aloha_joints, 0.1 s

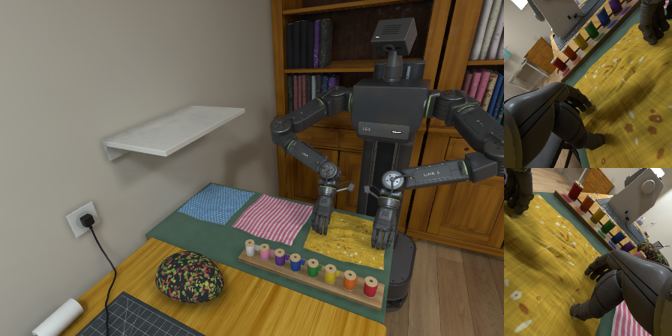R joints 72 36 -100 104 30 -63 81, 536 -86 13, 4 0 -100, 99 11 4, 53, tips 12 5 104, 18 70 105, 3 71 105, -10 71 102, -23 73 92. L joints 77 33 -106 106 32 -68 94, 520 84 12, 1 -1 -100, -100 -2 -1, 49, tips 13 -8 104, 18 -70 105, 3 -71 105, -10 -71 102, -23 -73 92. Torso joints 640. Base. Camera 1309 166 673, -73 -52 -45, -54 83 -9
[1.346, 0.583, -1.855, 1.857, 0.556, -1.191, 1.633, 0.61, 0.013, -0.008, 0.104, 0.018, -0.070, 0.105, 0.003, -0.071, 0.105, -0.010, -0.071, 0.102, -0.023, -0.073, 0.092, 1.263, 0.626, -1.745, 1.818, 0.524, -1.095, 1.417, 0.66, 0.012, 0.005, 0.104, 0.018, 0.070, 0.105, 0.003, 0.071, 0.105, -0.010, 0.071, 0.102, -0.023, 0.073, 0.092, 0.640, 0.000, 0.000, 0.000]

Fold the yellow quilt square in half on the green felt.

[1.343, 0.583, -1.857, 1.860, 0.549, -1.192, 1.637, 0.69, 0.013, -0.003, 0.104, 0.018, -0.070, 0.105, 0.003, -0.071, 0.105, -0.010, -0.071, 0.102, -0.023, -0.073, 0.092, 1.260, 0.626, -1.745, 1.819, 0.512, -1.094, 1.423, 0.55, 0.013, 0.013, 0.104, 0.018, 0.071, 0.105, 0.003, 0.072, 0.105, -0.010, 0.071, 0.102, -0.023, 0.073, 0.092, 0.640, 0.000, 0.000, 0.000]
